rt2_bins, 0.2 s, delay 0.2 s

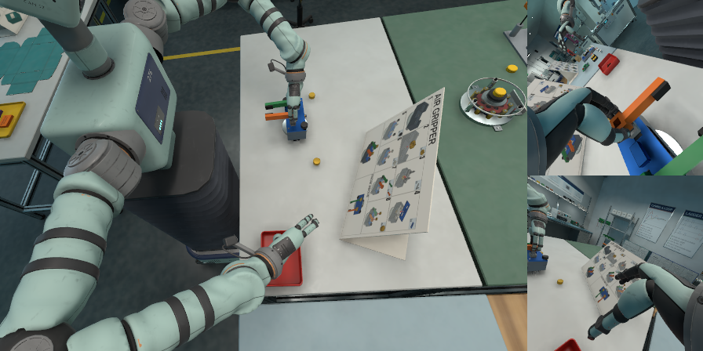R 387 -307 1086, 14 50 -85, 88 32 34, 81, tips 13 -10 103, 18 89 104, 3 90 105. L 421 123 983, -2 -1 -100, 5 100 -1, 21, tips 13 -20 105, 17 -54 105, 3 -53 105. Base. Camera 381 -484 1714, -8 46 -88, 99 -4 -12

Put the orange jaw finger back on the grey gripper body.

0 128 128 128 128 128 128 0 128 128 128 128 128 128 128 128 128 128 128 128 128 128 128 236 128 128 128 128 128 128 128 128 128 128 128 128
